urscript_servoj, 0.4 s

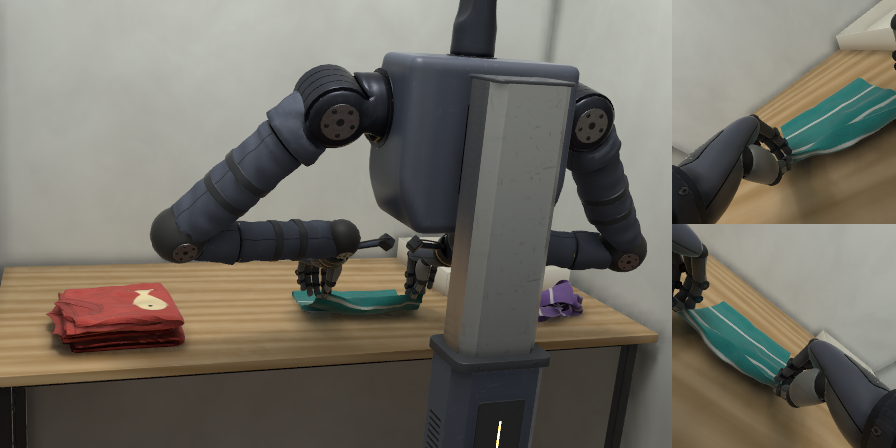R joints 11 39 -72 129 -28 -77 78, 356 -83 61, 26 7 -96, 96 6 26, 0, tips 14 37 125, 20 51 126, 4 51 126, -12 47 121, -27 49 109. L joints 21 44 -81 129 -25 -80 88, 369 111 61, 26 -6 -96, -96 0 -26, 0, tips 16 -43 122, 20 -57 124, 4 -56 124, -13 -53 121, -27 -55 109. Torso joints 759. Base. Camera -1134 630 610, 91 -32 -24, -32 -95 7
servoj([0.1949, 0.6821, -1.2609, 2.2542, -0.4852, -1.3442, 1.3620]) # right
rq_move(255) # right
set_thumb([0.014, 0.037, 0.125]) # right
set_index([0.020, 0.051, 0.126]) # right
set_middle([0.004, 0.051, 0.126]) # right
set_ring([-0.012, 0.047, 0.121]) # right
set_little([-0.027, 0.049, 0.109]) # right
servoj([0.3671, 0.7764, -1.4069, 2.2576, -0.4283, -1.3880, 1.5374]) # left
rq_move(255) # left
set_thumb([0.016, -0.043, 0.122]) # left
set_index([0.020, -0.057, 0.124]) # left
set_middle([0.004, -0.056, 0.124]) # left
set_ring([-0.013, -0.053, 0.121]) # left
set_little([-0.027, -0.055, 0.109]) # left
set_torso([0.759])
set_base([0.000, 0.000, 0.0000])

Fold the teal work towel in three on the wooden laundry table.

servoj([0.1847, 0.6830, -1.2656, 2.2604, -0.4982, -1.3487, 1.3641]) # right
set_thumb([0.017, 0.054, 0.119]) # right
set_index([0.020, 0.043, 0.123]) # right
set_middle([0.004, 0.048, 0.124]) # right
set_little([-0.027, 0.050, 0.109]) # right
servoj([0.3533, 0.7761, -1.4136, 2.2639, -0.4466, -1.3954, 1.5410]) # left
set_thumb([0.016, -0.047, 0.120]) # left
set_index([0.020, -0.052, 0.123]) # left
set_middle([0.004, -0.054, 0.123]) # left
